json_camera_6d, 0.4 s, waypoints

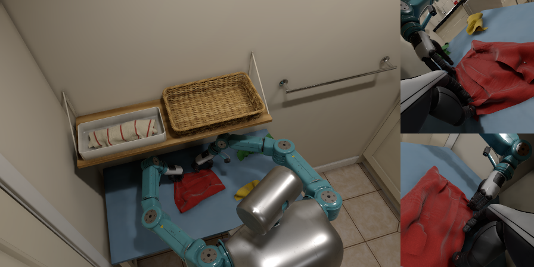R 17 183 1567, 4 61 79, -98 18 -9, 43, tips 15 18 124, 21 76 125, 5 77 125. L -120 240 1556, 3 61 79, -93 31 -20, 0, tips 15 -42 122, 20 -56 124, 4 -51 122. Base. Camera 1386, -3 -61 -79
{"right": {"position": [0.017, 0.183, 1.567], "rotation": [0.197, 0.768, -0.609, -0.980, 0.179, -0.090], "gripper": 0.043, "thumb": [0.015, 0.018, 0.124], "index": [0.021, 0.076, 0.125], "middle": [0.005, 0.077, 0.125]}, "left": {"position": [-0.120, 0.240, 1.556], "rotation": [0.368, 0.730, -0.575, -0.929, 0.309, -0.201], "gripper": 0.000, "thumb": [0.015, -0.042, 0.122], "index": [0.020, -0.056, 0.124], "middle": [0.004, -0.051, 0.122]}, "base": [0.000, 0.000, 0.000]}

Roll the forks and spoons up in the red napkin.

{"right": {"position": [0.015, 0.189, 1.571], "rotation": [0.301, 0.745, -0.595, -0.953, 0.262, -0.154], "gripper": 0.044, "thumb": [0.015, 0.019, 0.124], "index": [0.021, 0.076, 0.125], "middle": [0.005, 0.077, 0.125]}, "left": {"position": [-0.119, 0.244, 1.561], "rotation": [0.375, 0.723, -0.580, -0.926, 0.317, -0.204], "gripper": 0.000, "thumb": [0.019, -0.072, 0.106], "index": [0.020, -0.034, 0.114], "middle": [0.005, -0.046, 0.119]}, "base": [0.000, 0.000, 0.000]}
